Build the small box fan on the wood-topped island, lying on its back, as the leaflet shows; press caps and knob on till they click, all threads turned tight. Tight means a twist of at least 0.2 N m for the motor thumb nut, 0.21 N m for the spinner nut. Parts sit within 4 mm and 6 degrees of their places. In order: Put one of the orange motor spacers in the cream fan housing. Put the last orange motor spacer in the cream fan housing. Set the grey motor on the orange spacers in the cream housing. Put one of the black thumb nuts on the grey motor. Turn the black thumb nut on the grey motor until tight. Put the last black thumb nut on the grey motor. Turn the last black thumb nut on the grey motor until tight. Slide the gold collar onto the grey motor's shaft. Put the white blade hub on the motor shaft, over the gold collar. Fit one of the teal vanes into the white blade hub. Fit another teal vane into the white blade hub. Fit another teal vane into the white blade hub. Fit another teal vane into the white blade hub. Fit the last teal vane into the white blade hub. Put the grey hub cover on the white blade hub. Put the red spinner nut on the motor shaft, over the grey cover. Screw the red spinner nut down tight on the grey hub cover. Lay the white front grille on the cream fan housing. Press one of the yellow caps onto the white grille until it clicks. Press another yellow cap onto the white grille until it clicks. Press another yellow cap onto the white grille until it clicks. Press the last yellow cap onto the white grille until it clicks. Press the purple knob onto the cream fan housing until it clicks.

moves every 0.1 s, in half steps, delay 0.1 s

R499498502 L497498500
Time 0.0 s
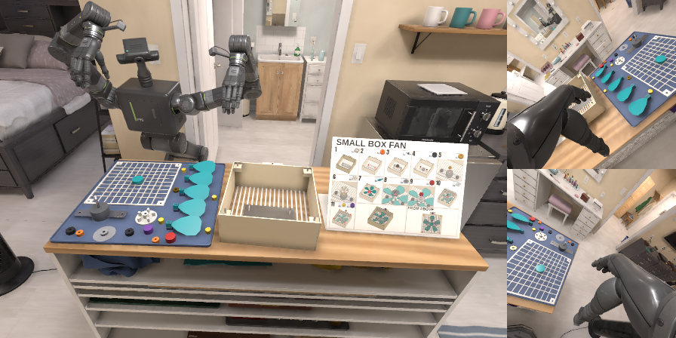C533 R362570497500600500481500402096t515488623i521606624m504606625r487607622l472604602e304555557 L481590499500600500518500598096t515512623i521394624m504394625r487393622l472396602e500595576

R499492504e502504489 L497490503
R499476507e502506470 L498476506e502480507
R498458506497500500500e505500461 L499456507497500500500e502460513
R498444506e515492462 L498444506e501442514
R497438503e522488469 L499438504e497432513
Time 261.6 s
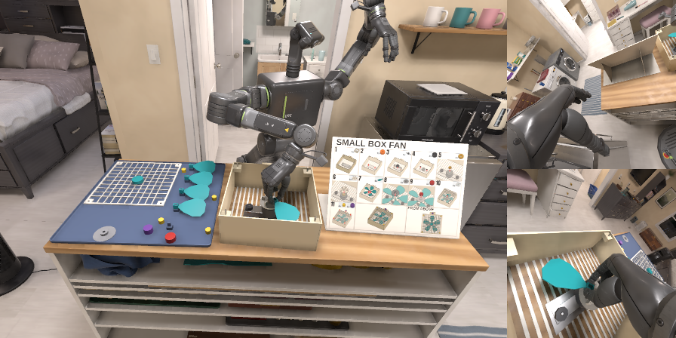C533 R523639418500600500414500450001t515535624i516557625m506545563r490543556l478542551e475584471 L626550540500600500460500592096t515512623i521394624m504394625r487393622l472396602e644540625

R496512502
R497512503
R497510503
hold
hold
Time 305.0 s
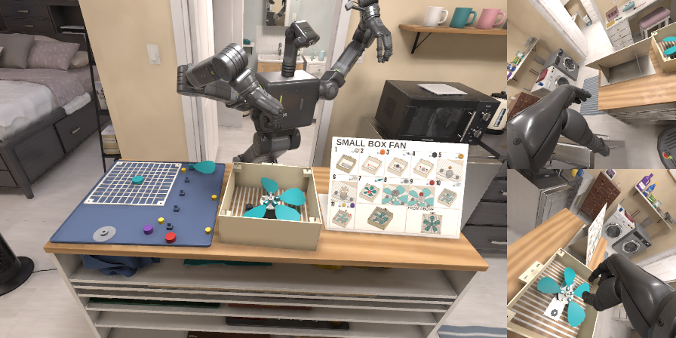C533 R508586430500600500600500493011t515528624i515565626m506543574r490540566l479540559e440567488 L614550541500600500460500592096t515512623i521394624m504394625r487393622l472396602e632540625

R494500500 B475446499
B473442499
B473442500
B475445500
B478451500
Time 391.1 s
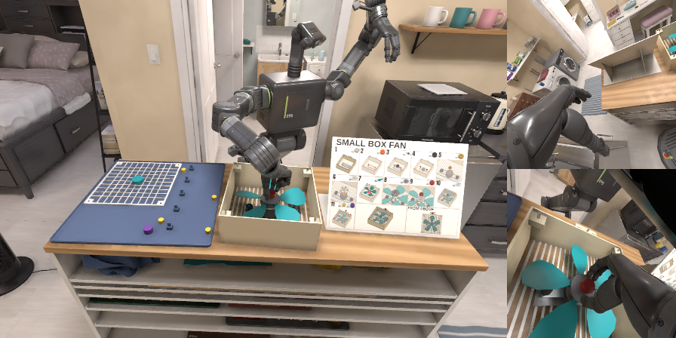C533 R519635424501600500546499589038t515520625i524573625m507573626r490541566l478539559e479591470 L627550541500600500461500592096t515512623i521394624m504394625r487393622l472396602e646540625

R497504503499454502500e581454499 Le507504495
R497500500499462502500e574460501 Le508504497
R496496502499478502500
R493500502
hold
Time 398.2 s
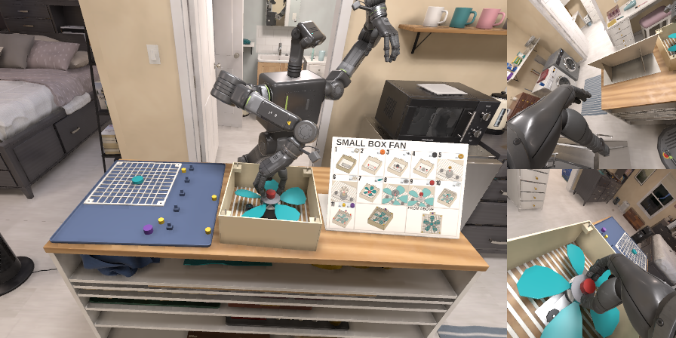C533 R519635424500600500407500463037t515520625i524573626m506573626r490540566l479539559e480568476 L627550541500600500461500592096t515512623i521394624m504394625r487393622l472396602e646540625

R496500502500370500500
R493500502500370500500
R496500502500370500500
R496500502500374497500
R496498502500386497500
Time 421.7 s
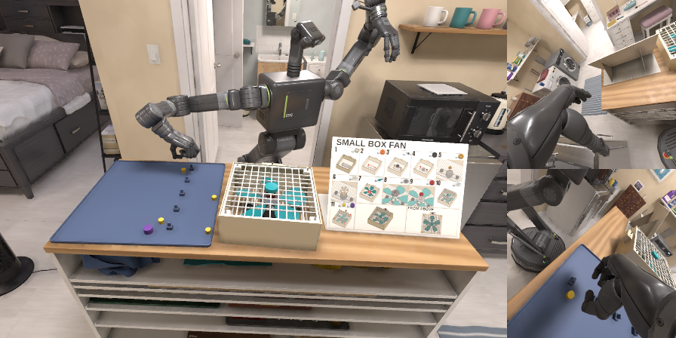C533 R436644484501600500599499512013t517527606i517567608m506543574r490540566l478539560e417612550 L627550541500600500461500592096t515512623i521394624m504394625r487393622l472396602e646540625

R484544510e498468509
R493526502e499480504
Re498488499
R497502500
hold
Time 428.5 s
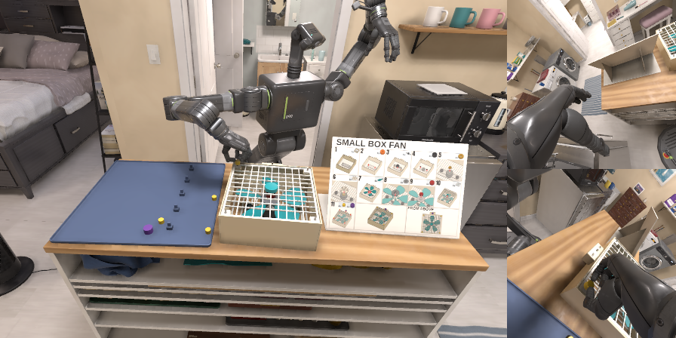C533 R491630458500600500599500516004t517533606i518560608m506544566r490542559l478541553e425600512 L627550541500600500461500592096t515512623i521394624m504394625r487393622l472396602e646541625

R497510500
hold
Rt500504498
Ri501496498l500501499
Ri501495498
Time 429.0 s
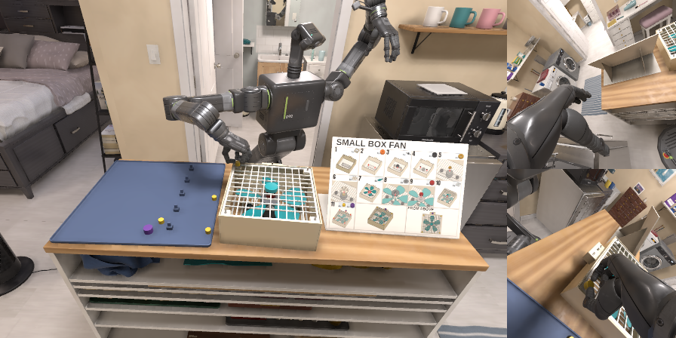C533 R491631458500600500599500516005t518533606i518560608m506544565r490542558l478541553e425600513 L627550541500600500461500592096t515512623i521394624m504394625r487393622l472396602e646541625

Rt500505498
R496506502i501494497
R496510502t500506497
R496512502t500507497i501493497m500501499
R497516500t501507497r500501499
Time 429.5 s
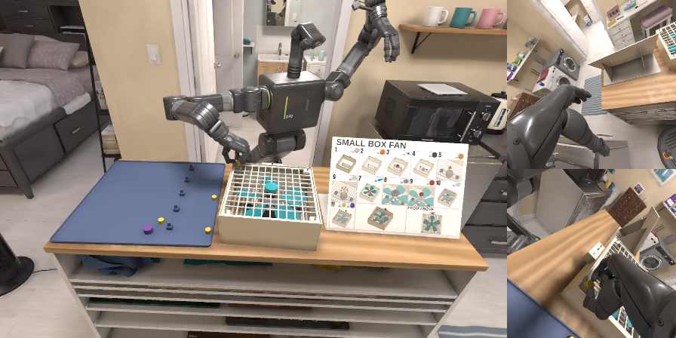C533 R491631458500600500599500516005t517533606i518560607m506544565r490542558l478541552e424600513 L627550541500600500461500592096t515512623i521394624m504394625r487393622l472396602e646541625

R497518500
R499520502
R497500500500500500500
Rt501508497i501492497m500500499r499500499l500500499
hold
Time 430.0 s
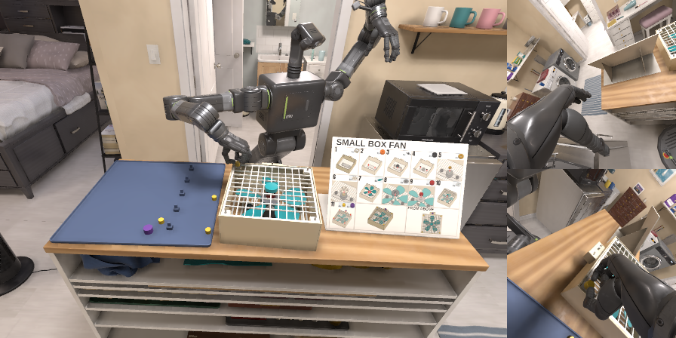C533 R491631457500600500599500516005t517533606i518560608m506545564r490543557l478542552e425600513 L627550540500600500461500592096t515512623i521394624m504394625r487393622l472396602e646541624

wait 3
R499502502
hold
R499498502
hold
R499496502t501507497i501493497m500500499
R499496502500500500500t501506497i501494497
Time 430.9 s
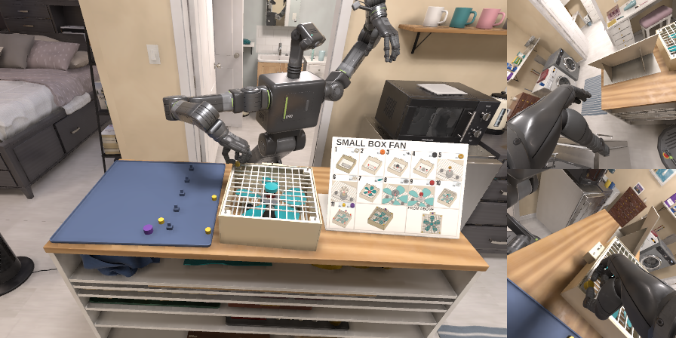C533 R491631458500600500599500516005t517532607i518560608m506545563r489543556l478542551e424600513 L627550540500600500461500592096t515512623i521394624m504394625r487393622l472396602e646541625

R499500502t501507497
Rt501507496
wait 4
Rt501504498i501496498
Rt500501500i500499500
Rt500499500i500501500
Rt500498500i500502500
Rt500497501i500503500
R496498502t500497500i500503500
R494484500t500496500i499506500m500499505r500499504l500499501
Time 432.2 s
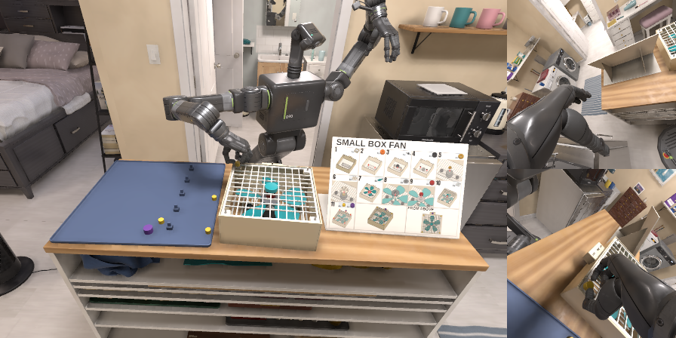C533 R491631458500600500599500516009t517530607i518562608m506545562r489543556l478542551e425600513 L627550541500600500461500592096t515512623i521394624m504394625r487393622l472396602e646541625

R490468496500504500500t500497499m500499506l501498505
R479464487500512500500m500500506r501497504l501499504
R466470475500524500500m500500506r500499505
R443486458500540500500m500500505r500499505l500500502
R427502444500554500500m500499504r500501503
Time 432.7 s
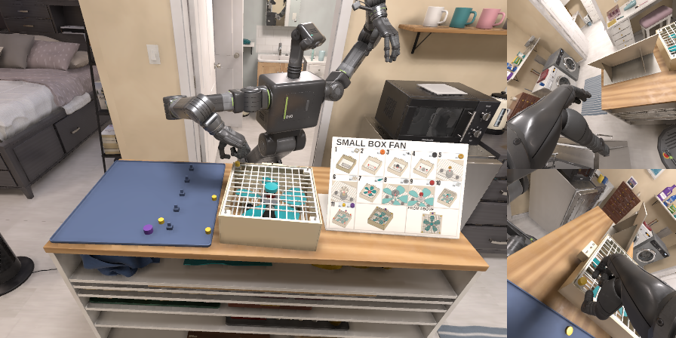C533 R487625454500600500600500506015t517526606i517568608m506544571r490540563l478540555e425600513 L627550541500600500461500592096t515512623i521394624m504394625r487393622l472396602e646541625

R411522432500564500500r500500502l500500502
R405534427500570500500m500500501
R400540423500574500500l501500502
R399540422499576502500r500500501
R400540423499574502500
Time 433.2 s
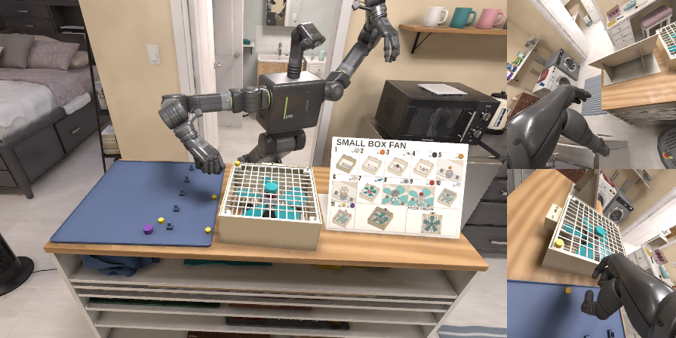C533 R463631436501600501584500446014t517526606i517568608m506544574r490540566l479540559e422600519 L627550541500600500461500592096t515512623i521394624m504394625r487393622l472396602e646541625

R402542424499574502500l500499501
R402542424499572502500
R402542424499572502500
R412538431499566502500
R421536439499558502500
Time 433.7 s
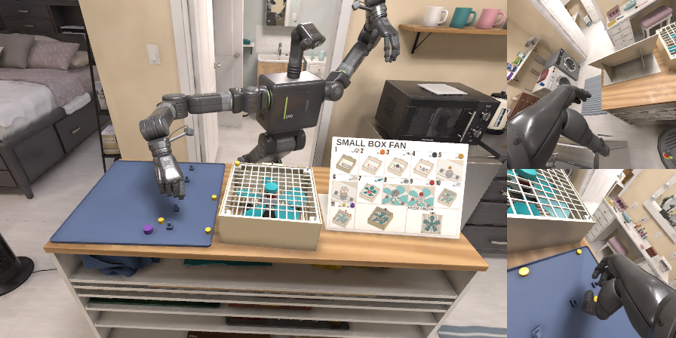C533 R442640419501600501545501410014t517526606i517568608m506544574r490540566l478539560e422600517 L627550541500600500461500592096t515512623i521394624m504394625r487393622l472396602e646541625

R442540454499544502500
R457546467499532502500
R476546482499518502500
R488538492
R496524499
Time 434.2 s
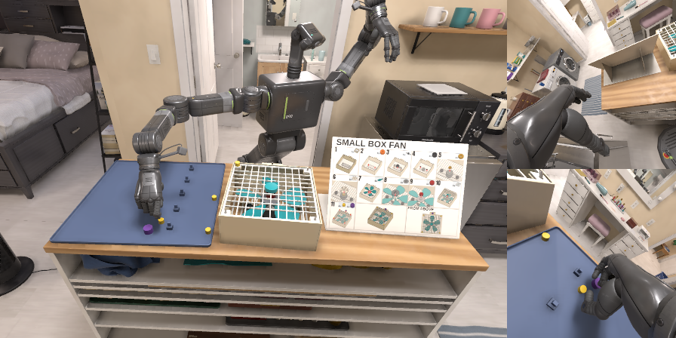C533 R431649411500600501517501401014t517526606i517568608m506544574r490540566l478539560e425601512 L627550541500600500461500592096t515512623i521394624m504394625r487393622l472396602e646541625

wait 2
R497502500
hold
R497506500
R496514502
R496522502500502500500
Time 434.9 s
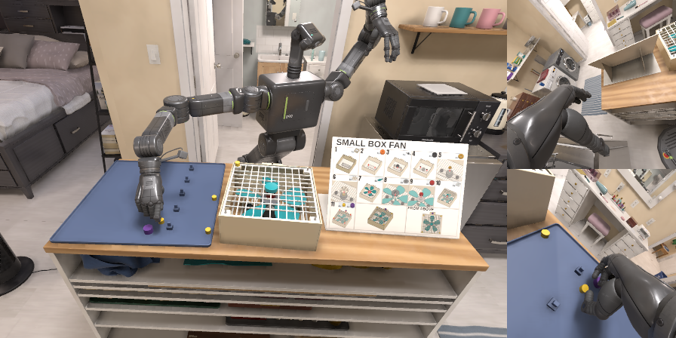C533 R431652410500600500517500401014t517526606i517568608m506544574r490540566l478539560e425602512 L627550541500600500461500592096t515512623i521394624m504394625r487393622l472396602e646541625

R496528502
R497530500
R499528502
R499520502
hold
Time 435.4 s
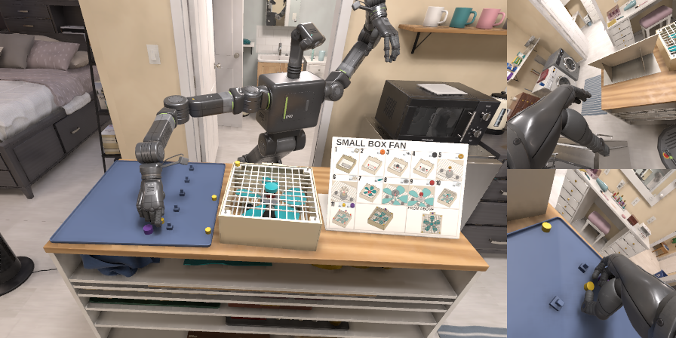C533 R431658411500600500516500401014t517526606i517568608m506544574r490540566l478539560e425602511 L627550541500600500461500592096t515512623i521394624m504394625r487393622l472396602e646541625

hold
hold
Rt500503500i500497500
Rt500505500i501495500
Ri501495500
Ri501494500
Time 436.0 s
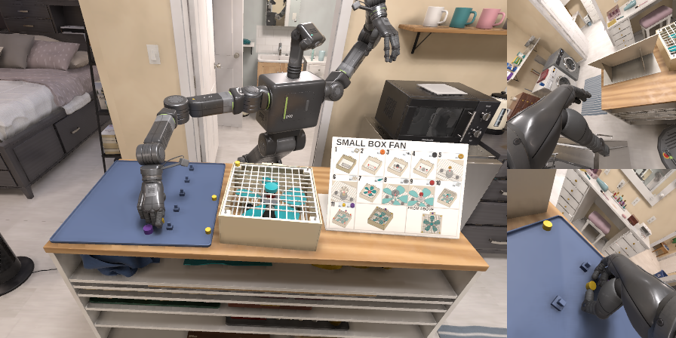C533 R431659411500600500516500401009t517530606i518564608m506544574r490540566l478539560e425602512 L627550541500600500461500592096t515512623i521394624m504394625r487393622l472396602e646541625

Ri500495500
Rt500502500i500494500
Rt500499500i500498499
Rt501502498i501497497m500500499r500500498l501500499
Rt501505497i501495496m500500497r500500497l501500497
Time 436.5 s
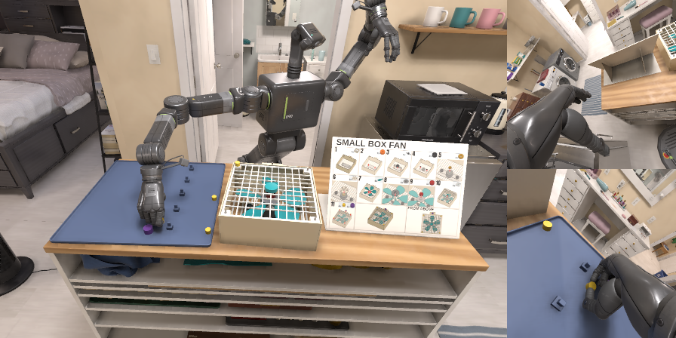C533 R431658411500600500516500401006t517530607i518559608m506544574r490540566l478539560e425602512 L627550541500600500461500592096t515512623i521394624m504394625r487393622l472396602e646541625

Rr500500497
Rt500506498i501492497m500500497r500500497l501500497
Rm500500497r500500497
Rm500500497r500500497l501501498
Rm500500497r500500497l500500498
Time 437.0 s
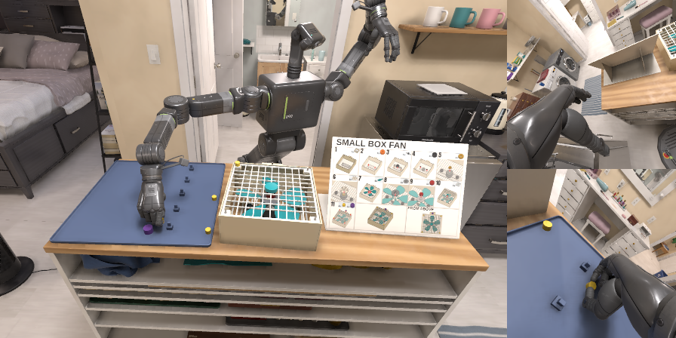C533 R431658411500600500516500401004t518532606i518560609m506544569r490540561l479539555e425602512 L627550541500600500461500592096t515512623i521394624m504394625r487393622l472396602e646541625

hold
Rt500507496i502491495m500500497r500501497l500500498
R497494500m500500497l500501498
R499480502t499505497i501492496m500500497
R507456504t499503498i501494497m500501498r500501499l500501499
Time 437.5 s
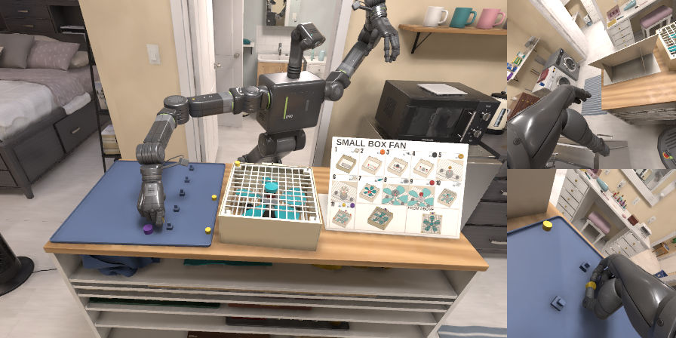C533 R431657411500600500516501401004t518532606i518560609m507544564r490541558l479540552e425602512 L627550540500600500461500592096t515512623i521394624m504394625r487393622l472396602e646541625

R520432510t499502498i501495497l500501500
R547420520m500501501r499502500
R579422532
R605428539i501494497m500500501
R619434543t499503498i501493497r500500499
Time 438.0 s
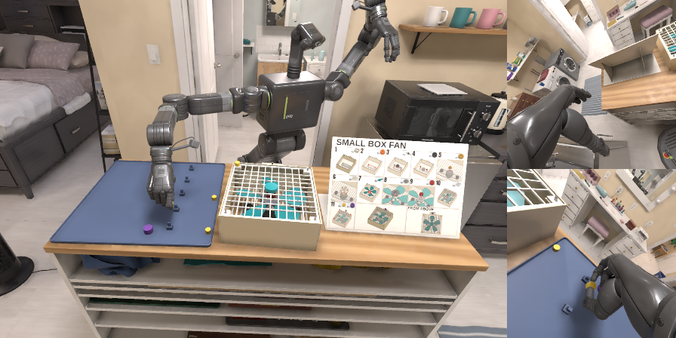C533 R443641415500600500516500401005t518532606i518560609m507545564r490543557l478541552e423601515 L627550541500600500461500592096t515512623i521394624m504394625r487393622l472396602e646541625

R621440545t499504497i502493496m500500499l500501499
R624442547t499505497i502492495
R624448547t499506497i501491495r500501499
R628454548i501491495m500500499
R631466548e532494443 Le506504500
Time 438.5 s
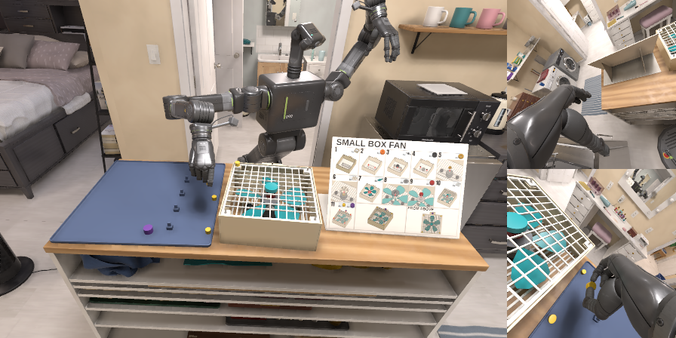C533 R473627425500600500516500401005t518532607i518560608m507545563r490543556l478542551e424600514 L627550541500600500461500592096t515512623i521394624m504394625r487393622l472396602e646541625

R631476548
R634482548
R638488552
R637488551
R635488552
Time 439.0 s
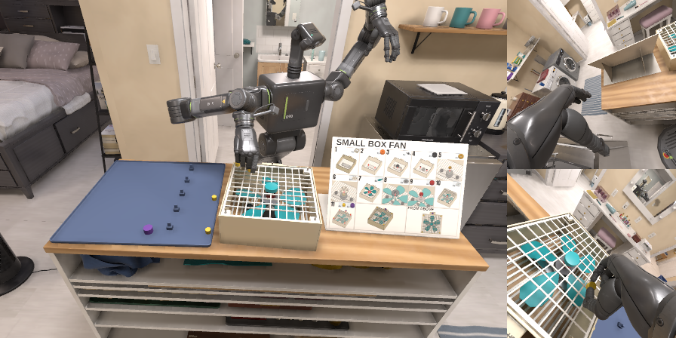C533 R509621438500600500516500401005t518532607i518560608m507545563r490543556l478542551e436598496 L627550541500600500461500592096t515512623i521394624m504394625r487393622l472396602e646541625

R634488551e598474410
R634486551e611468413
R628488548
R619494546500498500500
R596510536
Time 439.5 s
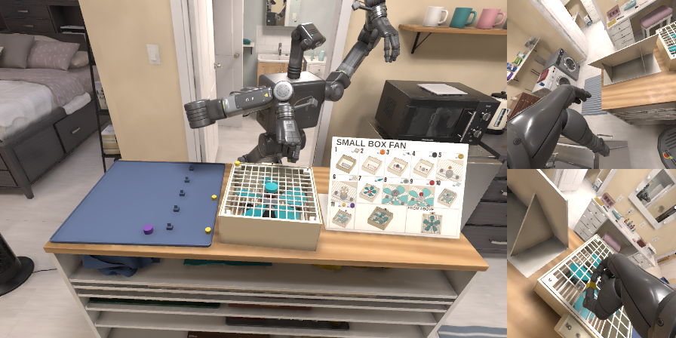C533 R539619448500600500516500401005t518532607i518560608m507545563r490543556l478542551e454593480 L627550541500600500461500592096t515512623i521394624m504394625r487393622l472396602e646541625

R571528528
R545542518
R525542511
R509530505
R500516503
